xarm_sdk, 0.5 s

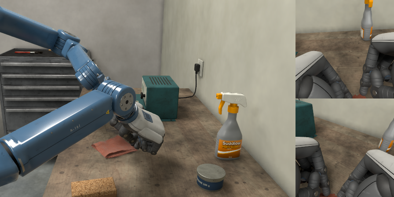R 762 28 25, -21 41 -89, 94 32 -8, 0, tips 30 62 114, 24 68 177, 9 62 106, -14 57 94, -32 55 85. L 744 76 18, 14 -46 -88, -91 -41 7, 0, tips 30 -63 114, 25 -67 176, 9 -62 106, -14 -57 94, -31 -55 85. Camera 762 -856 469, 3 95 -30, 100 -2 4
right.set_servo_cartesian([762.1, 27.8, 25.1, -175.1, -27.0, 106.8])
right.set_gripper_position(0)
right.move_thumb(30.2, 62.3, 114.0)
right.move_index(24.4, 67.9, 176.8)
right.move_middle(9.1, 62.2, 106.0)
right.move_ring(-14.1, 56.8, 94.2)
right.move_little(-31.9, 55.3, 85.3)
left.set_servo_cartesian([744.3, 75.8, 17.9, 175.7, -28.4, -63.8])
left.set_gripper_position(0)
left.move_thumb(30.2, -62.8, 114.2)
left.move_index(24.6, -66.8, 176.4)
left.move_middle(8.6, -61.5, 105.7)
left.move_ring(-13.9, -56.8, 94.2)
left.move_little(-31.4, -55.0, 84.7)

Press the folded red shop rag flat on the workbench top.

right.set_servo_cartesian([762.5, 28.8, 21.6, -175.1, -27.0, 106.8])
right.move_thumb(30.2, 62.4, 113.6)
right.move_index(24.3, 67.8, 177.0)
right.move_middle(9.1, 62.3, 105.9)
right.move_ring(-14.3, 57.2, 94.7)
right.move_little(-31.4, 54.5, 85.7)
left.set_servo_cartesian([743.9, 76.2, 16.1, 175.6, -28.3, -63.8])
left.move_thumb(30.7, -62.9, 114.8)
left.move_index(24.4, -68.4, 177.1)
left.move_middle(8.6, -61.5, 105.6)
left.move_ring(-14.2, -56.9, 94.7)
left.move_little(-31.3, -54.8, 84.8)
